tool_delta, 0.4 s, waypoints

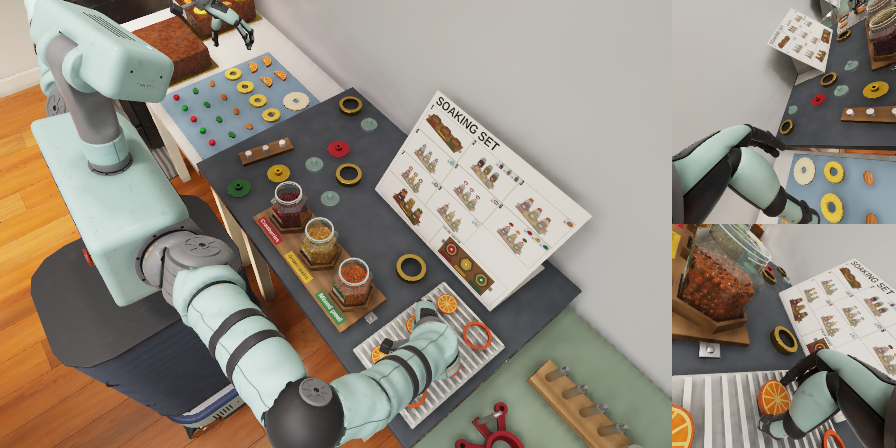R 191 866 301, 1 100 4, 24 -4 97, 26, tips 12 12 104, 12 65 105, 5 37 56. L -259 692 1004, 0 100 0, -100 0 7, 75, tips 12 5 104, 18 -83 105, 3 -83 105. Base. Camera 1745, 2 84 54, 100 -2 0

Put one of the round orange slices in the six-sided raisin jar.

R591550397500501465485t500506499i500495499m500500500 L500500500500500500501t500501501i500500500m500500500 B500500500
